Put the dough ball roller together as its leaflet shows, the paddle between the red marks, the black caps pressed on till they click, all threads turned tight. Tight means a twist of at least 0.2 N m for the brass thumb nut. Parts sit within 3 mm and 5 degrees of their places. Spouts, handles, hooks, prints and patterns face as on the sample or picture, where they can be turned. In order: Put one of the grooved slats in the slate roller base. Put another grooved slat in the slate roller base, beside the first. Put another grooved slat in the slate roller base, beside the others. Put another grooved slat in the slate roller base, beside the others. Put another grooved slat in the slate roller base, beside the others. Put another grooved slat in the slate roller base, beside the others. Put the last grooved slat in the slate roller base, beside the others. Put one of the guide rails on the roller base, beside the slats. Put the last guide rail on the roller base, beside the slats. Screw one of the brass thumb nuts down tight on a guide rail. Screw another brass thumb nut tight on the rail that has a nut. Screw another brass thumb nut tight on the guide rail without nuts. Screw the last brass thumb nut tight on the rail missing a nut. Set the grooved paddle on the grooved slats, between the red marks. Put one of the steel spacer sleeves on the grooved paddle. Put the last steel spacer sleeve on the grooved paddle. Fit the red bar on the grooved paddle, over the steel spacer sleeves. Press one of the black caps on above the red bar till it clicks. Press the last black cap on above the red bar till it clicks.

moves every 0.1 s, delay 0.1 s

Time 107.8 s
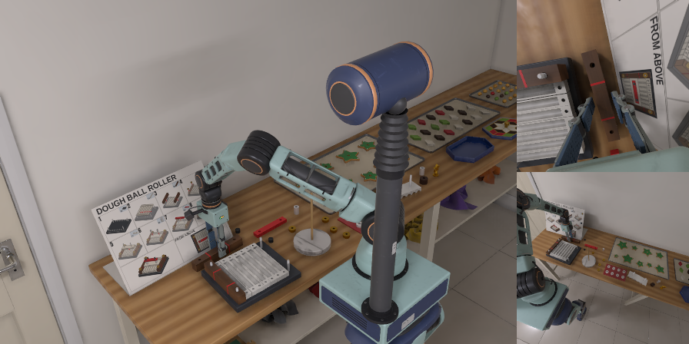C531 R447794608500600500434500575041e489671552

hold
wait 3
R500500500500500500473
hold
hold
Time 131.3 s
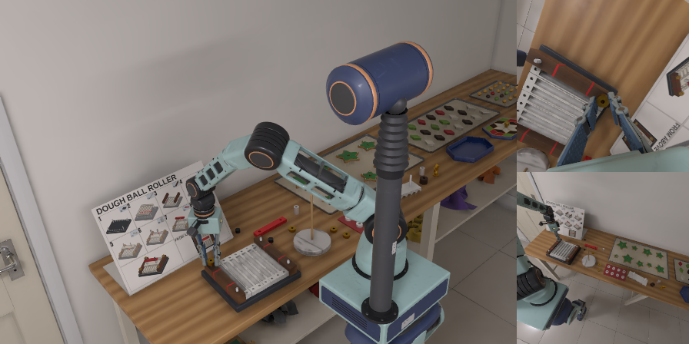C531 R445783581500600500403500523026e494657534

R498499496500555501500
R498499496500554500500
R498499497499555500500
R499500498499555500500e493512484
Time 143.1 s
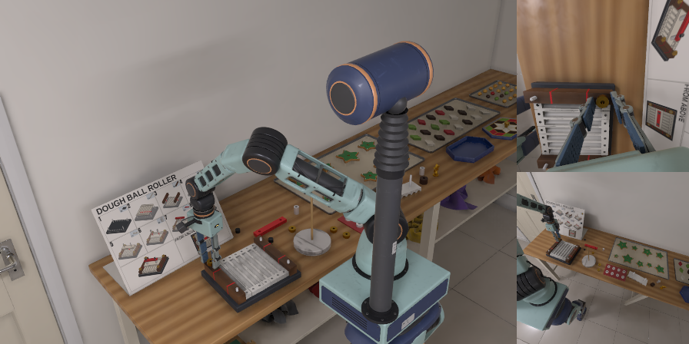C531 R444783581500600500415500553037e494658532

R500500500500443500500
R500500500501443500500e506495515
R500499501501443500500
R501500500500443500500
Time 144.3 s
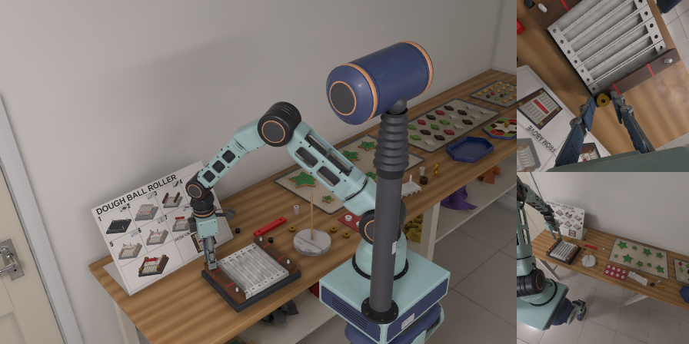C531 R444783580500600500542500409037e504653556

R500500499501444500500
R501500500500444500500
R500500501500443500500
R500500501500443500500
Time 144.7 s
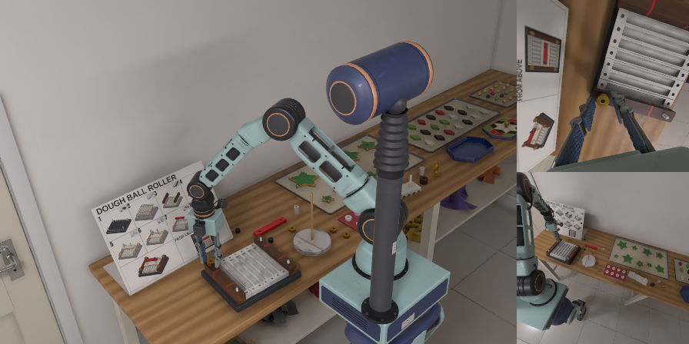C531 R444783580500600500596500471037e507653563

R500500500500444500500
R501500500500443500500
R500500500501444500500
R500501499501445500500
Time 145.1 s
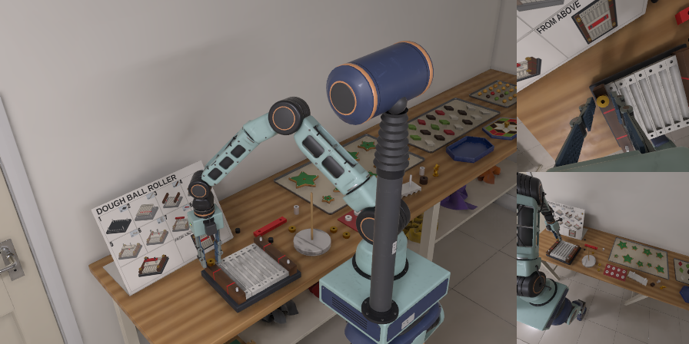C531 R444782580500600500585500553037e511655571

R500501499500453499500
R500500500500463500500
R500500500500479500500
hold
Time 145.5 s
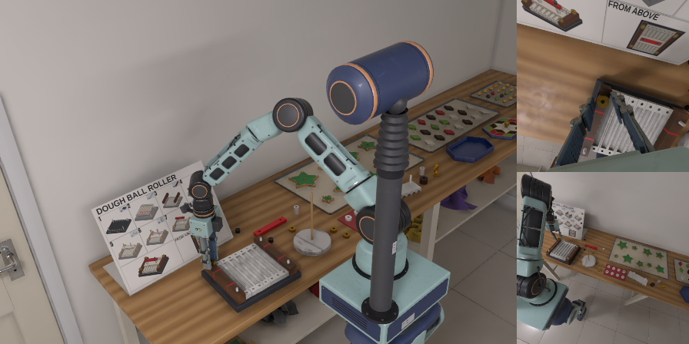C531 R444783580500600500530500595037e513658578

hold
hold
R500500501500501500476
hold
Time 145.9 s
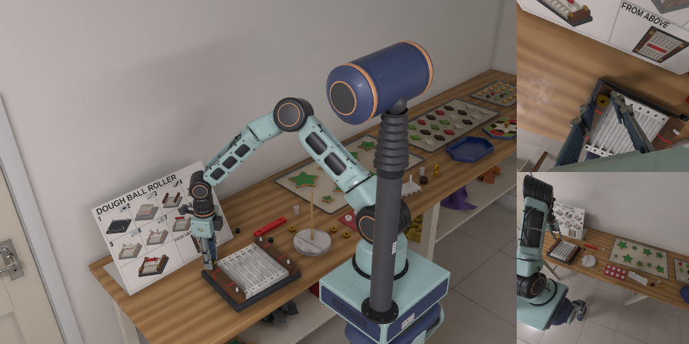C531 R444783580500600500524500597037e514658578

R500500500500500500500
hold
hold
hold
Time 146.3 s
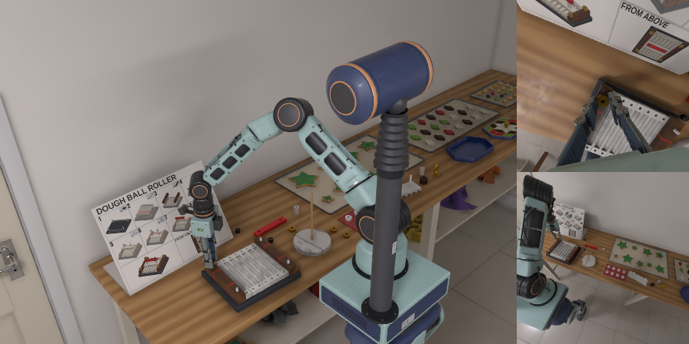C531 R444783580500600500524500597026e514658578

R500500500500508500500
R500500500500521500500
R500500500500536500500e494494486
R500500500500548500500
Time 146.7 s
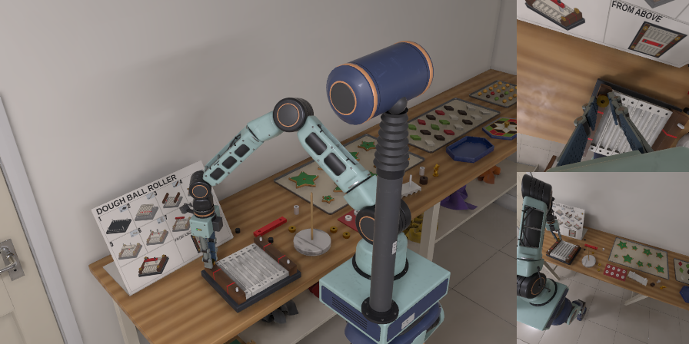C531 R444783580500600500538500593025e513657577

R500500500500554500500
R500500500500556501500
R500500500500557501500
R500500500500557500500
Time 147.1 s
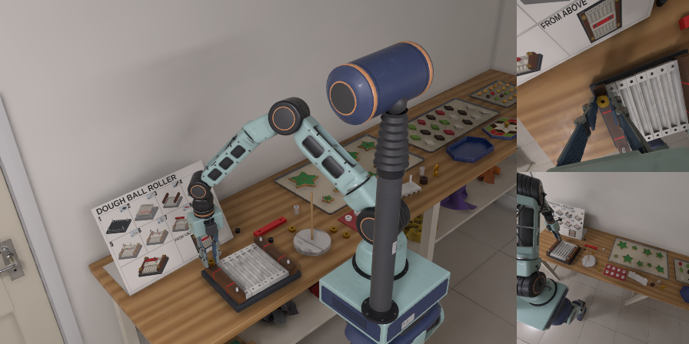C531 R444783580500600500592500540025e510655570

R500500500499557500500e491496480
R500500500499557500500
R500500500500557500500
R499500500500557500500
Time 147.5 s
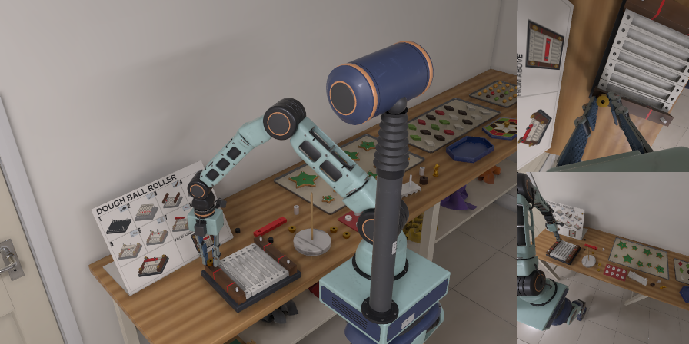C531 R444783580500600499591500458025e506653562

R499500500500557500500
R499500500500557500500
R499500500500557500500
R500500500500556500500
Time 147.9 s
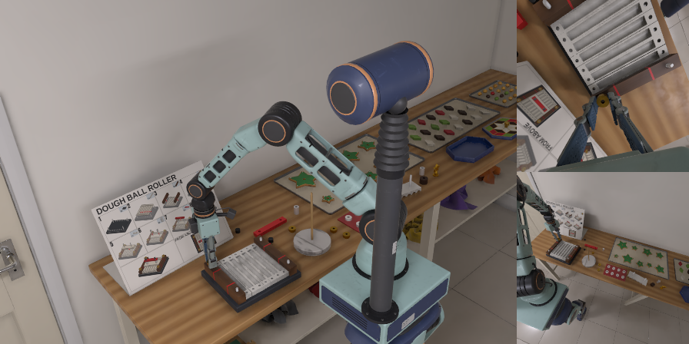C531 R444783580500600500527500404025e503653554

R500500500500556500500
R500500500499557500500e491503480
R500500500499557500500
R500500500499557500500
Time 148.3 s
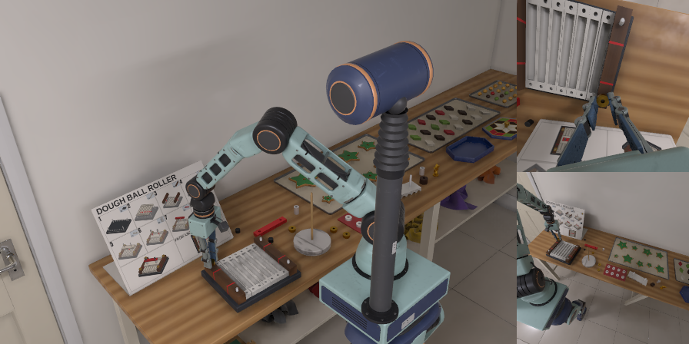C531 R444783581500600500446500416024e499654546

R500500500499557500500
R500500500500557500500
R499500500500557500500
R499500499500557500500
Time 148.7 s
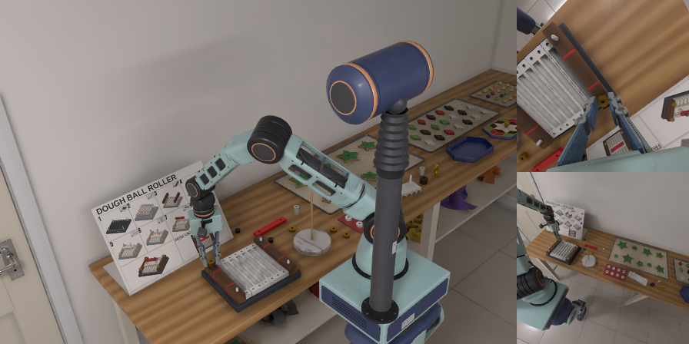C531 R445783581501600500401501486024e496656539

R499500499500556500500
R499500499500557500500e492510481
R499500500499556500500
R499500500499556500500
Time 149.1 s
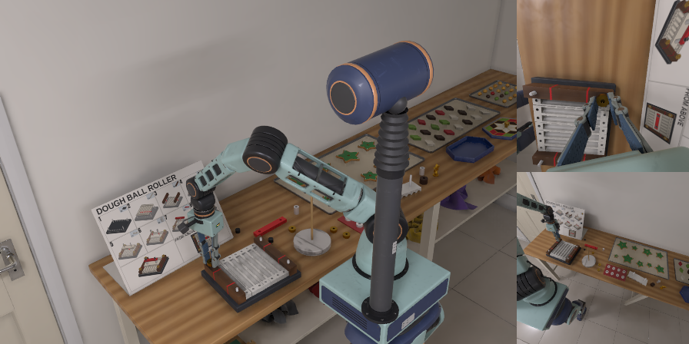C531 R445783581500600500424500565024e493659531

R499500500500557500500e492512482
R499500500500557500500
R498500500500557500500
R498501500499557500500
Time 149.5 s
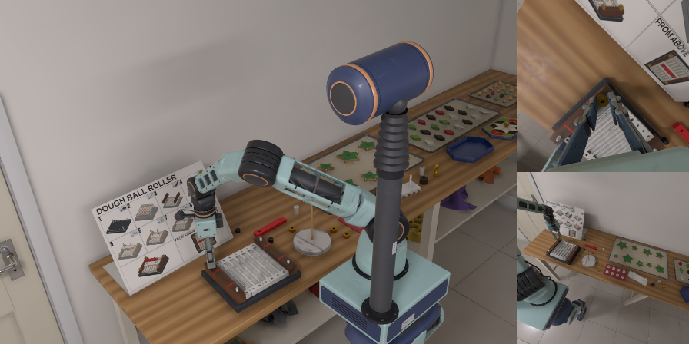C531 R445783581500600500499500600024e490664524

R498501500499552500500e493513486
R498501500500543500500
R499501500500528500500
R499500501500513500500
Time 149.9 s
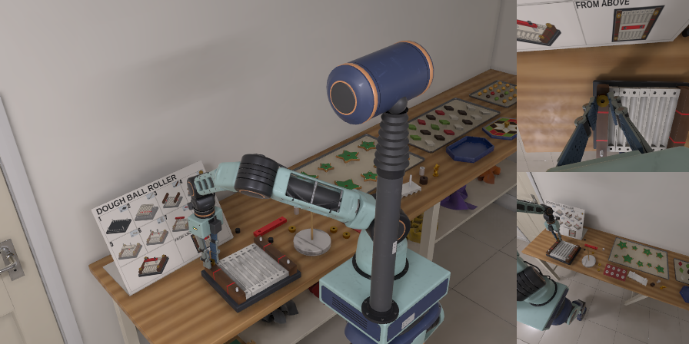C531 R445783581500600500568500574024e487669518

hold
hold
R499500501500499500513
hold
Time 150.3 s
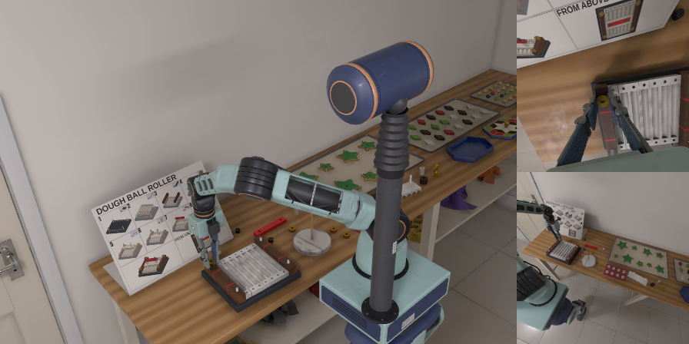C531 R445783581500600500576500565024e487669518

R500501500
R501501500500500500500
R501501500500498500500
R500500500500486500500
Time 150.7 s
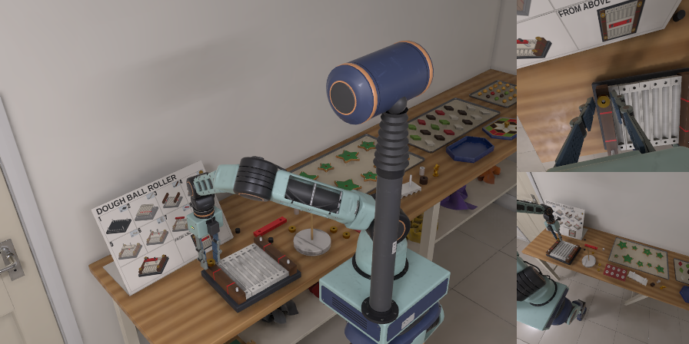C531 R444783581500600500576500565037e487669518

R500500500500471500500
R500500500500457500500
R500500500501448500500
R500500500501444500500e506489512
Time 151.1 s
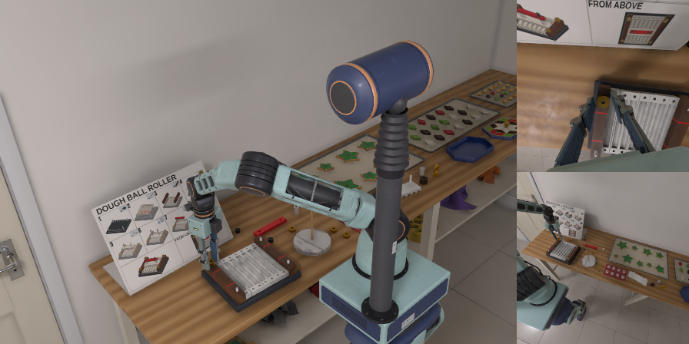C531 R444783581500600500545500589037e488667521

R501499500500443500500
R500499500500443500500
R500499500500443500500
R500500500501443500500
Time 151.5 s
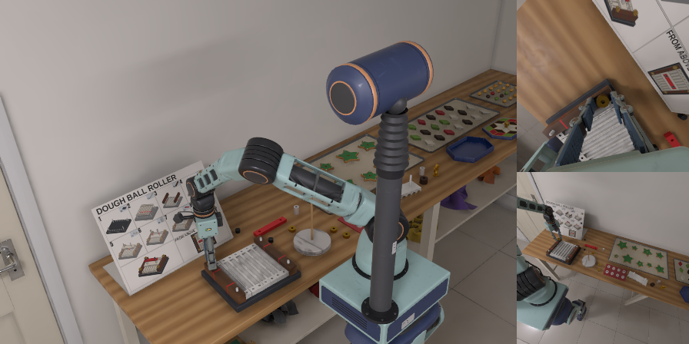C531 R444783581500600500463500593037e491662527

R500500500501443500500e507492514
R500500500500443500500
R500500500500444500500
R500499501500444500500
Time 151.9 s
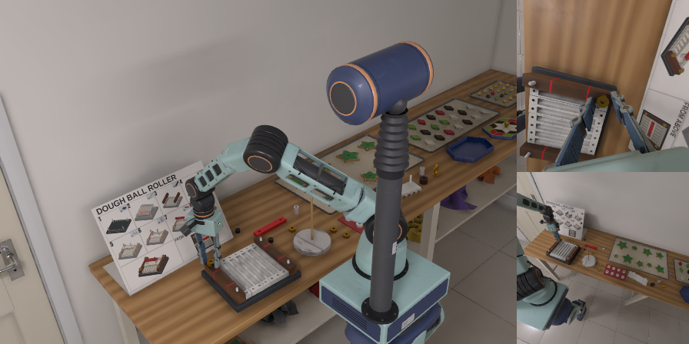C531 R444783581501600500406500533037e494658534

R501500500500443500500
R500500500500443500500
R500500500500443500500
R500500500501443500500e507496515
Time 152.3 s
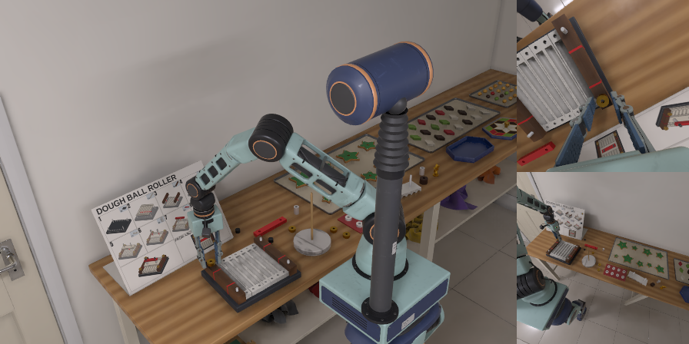C531 R444783581500600500413500451037e498655542

R500500500501443500500
R500500499500443500500
R500500501500444500500
R500500501501443500500
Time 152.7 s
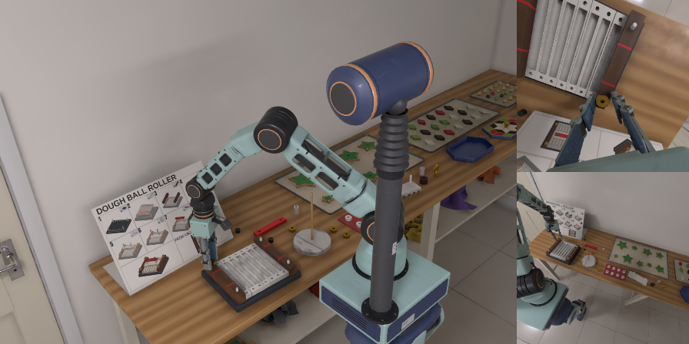C531 R444783580500600500480500402037e501653550

R500500500501443500500
R500500500500444499500
R501500500500444499500e506501516
R500500500500443500500
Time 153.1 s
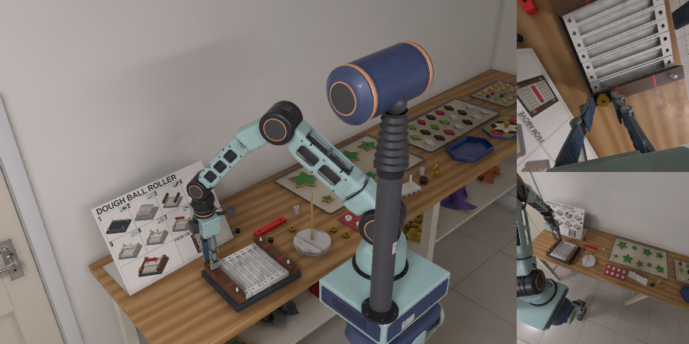C531 R444783580500600500560500420037e505653558

R500500499500443500500
R501500500500442500500
R500500500500443500500
R500500500501443500500
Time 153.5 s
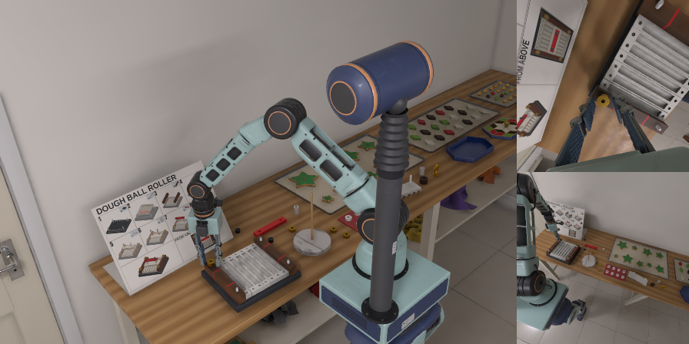C531 R444783580500600500600500493037e508654565

R500500500501444500500
R501500500500452500500
R500501501500464500500
R500501500500480500500
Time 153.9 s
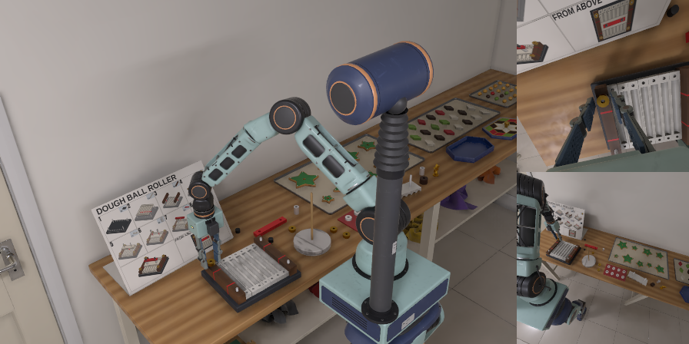C531 R444783580500600500574500567037e511656573

R500500500500493500500
hold
hold
R500500500500500500476
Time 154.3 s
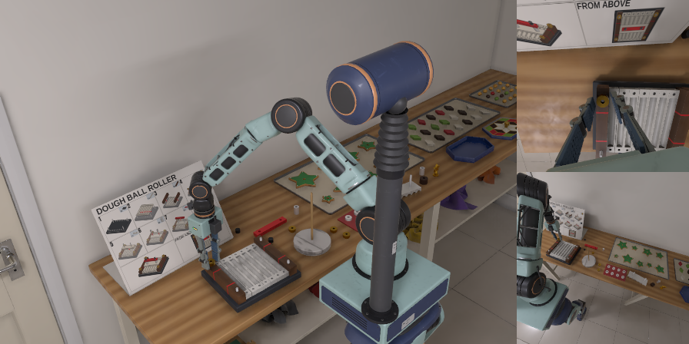C531 R444783580500600500561500579037e512656575

hold
hold
hold
hold
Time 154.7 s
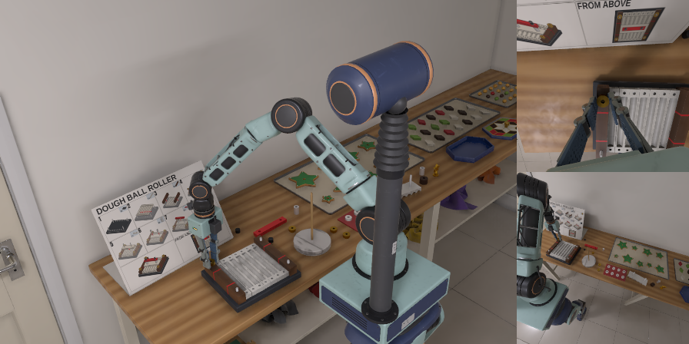C531 R444783580500600500561500579026e512656575

hold
R500500500500503500500e498499496
R500500500500514500500e496497492
R500500500500527500500
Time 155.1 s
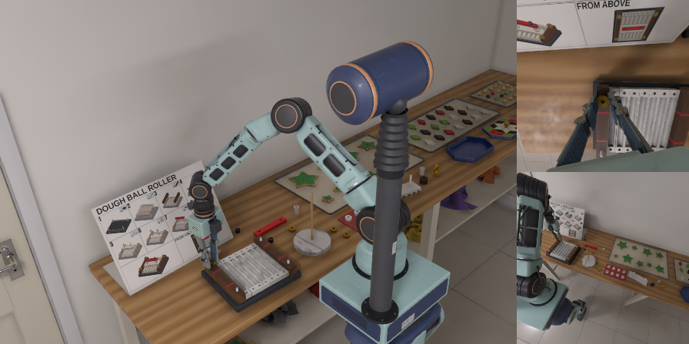C531 R444783580500600500562500578025e512656574

R500500500500541500500
R500500500500550500500
R500500500499554500500
R500500500499554500500
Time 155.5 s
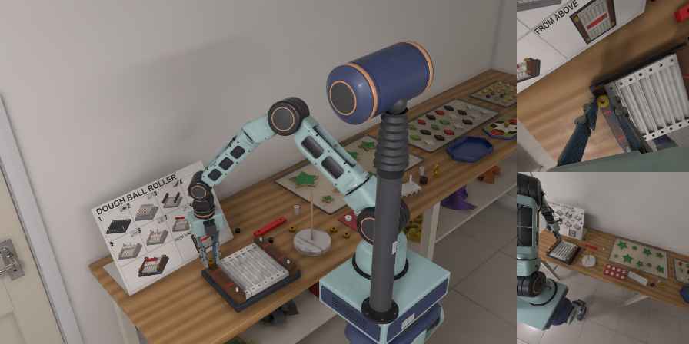C531 R444783580500600500594500533024e509654569

R500500500500554500500
R500500500500555500500
R500500500500555500500
R500500500500555500500e491499479
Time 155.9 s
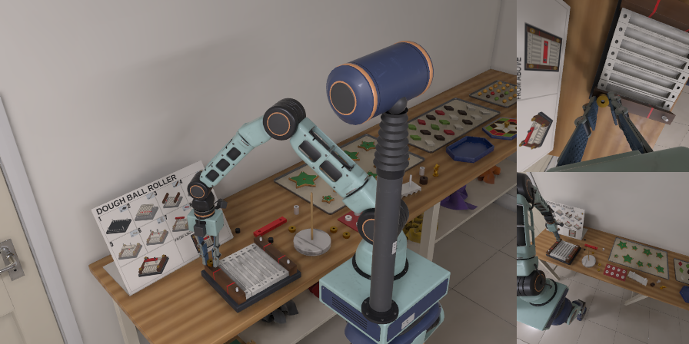C531 R444783580500600500589500454024e506653562

R500500500500554500500
R499500500500554500500
R499500500499554500500
R499500500499555500500
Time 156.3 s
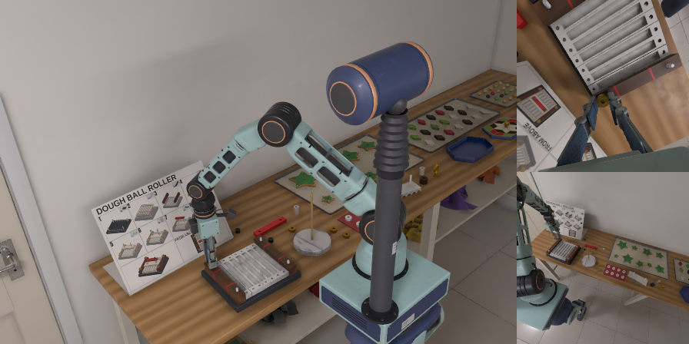C531 R444783580500600500528500404024e503653554

R499500500499554500500
R499500500500554500500
R499500500500555500500e492503480
R499500500500555501500
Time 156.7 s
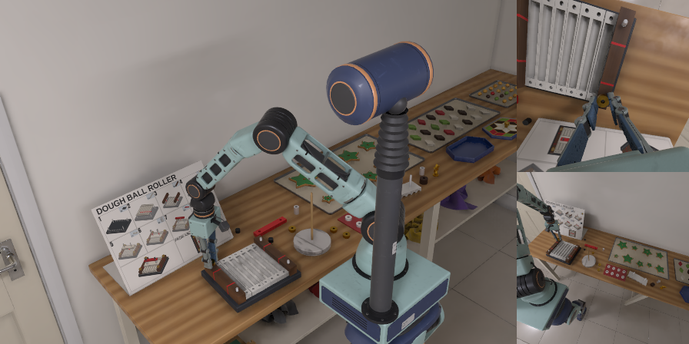C531 R444783580501600500449500414024e500654547

R499500500500554501500
R499500500499554501500
R499500500499555501500
R499500500500555500500e492507481
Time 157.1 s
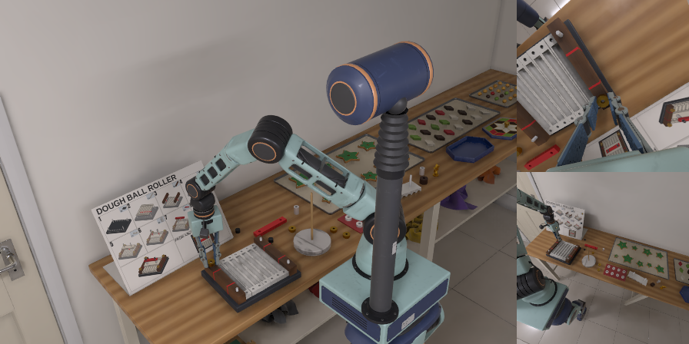C531 R445783581501600500403501477024e496656540

R499500500500554500500
R499500500500555500500
R499500500500555500500
R499500500499553500500e492510483
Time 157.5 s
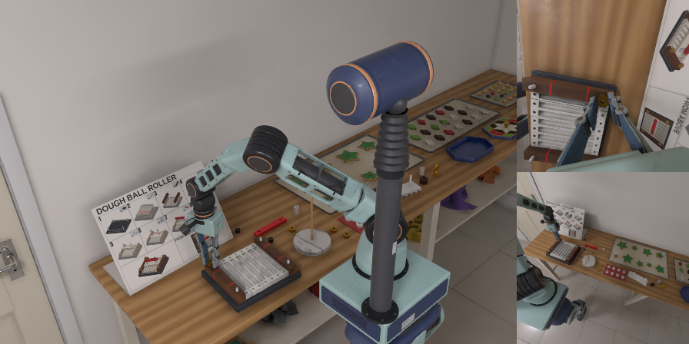C531 R445783581500600500417500556024e493659532

R499500500499546500500
R499500500500536500500
R501500501500521500500
hold
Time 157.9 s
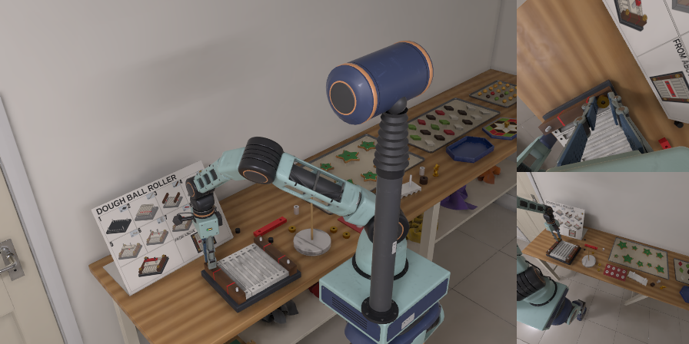C531 R444783581500600499469501595026e490662526

R501501501500503500500
hold
hold
R501501500500507500500
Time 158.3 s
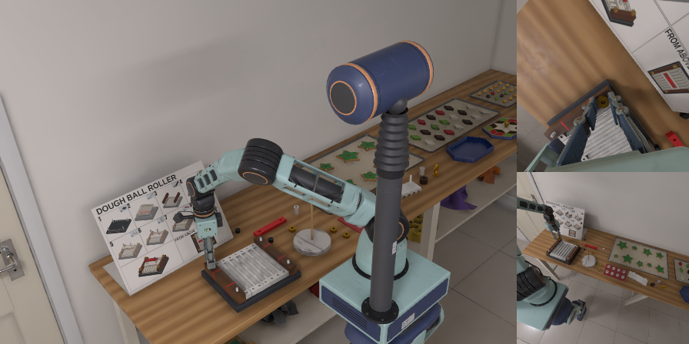C531 R444783581500600499476501597026e490663526

R501501500500515500500
R500501500500518500500
R499501500500517499500
R499500500500510499500
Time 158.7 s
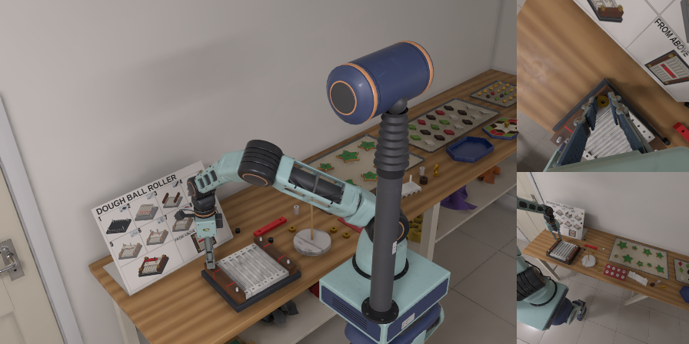C531 R444783581499600499493501600026e490663525

hold
R499500500500501501500
hold
hold
